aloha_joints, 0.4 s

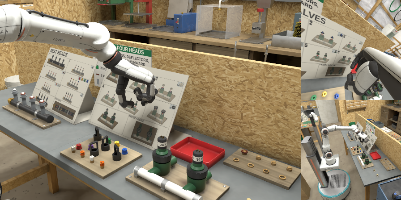R joints -18 0 105 -47 54 41, 630 108 169, 4 -1 -100, 93 -36 4, 10, tips 24 44 154, 25 89 157, 9 62 105, -14 57 94, -30 56 84. Torso joints 352. Base. Camera 7 -723 581, 59 73 -35, 77 -63 0
[-0.307, 0.008, 1.832, -0.815, 0.944, 0.717, 0.07, 0.024, 0.044, 0.154, 0.025, 0.089, 0.157, 0.009, 0.062, 0.105, -0.014, 0.057, 0.094, -0.030, 0.056, 0.084, 0.352, 0.000, 0.000, 0.000]

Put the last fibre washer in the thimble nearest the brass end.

[-0.153, 0.149, 1.684, -0.829, 0.951, 0.724, 0.07, 0.024, 0.044, 0.154, 0.025, 0.089, 0.156, 0.009, 0.062, 0.106, -0.014, 0.057, 0.093, -0.030, 0.055, 0.083, 0.352, 0.000, 0.000, 0.000]
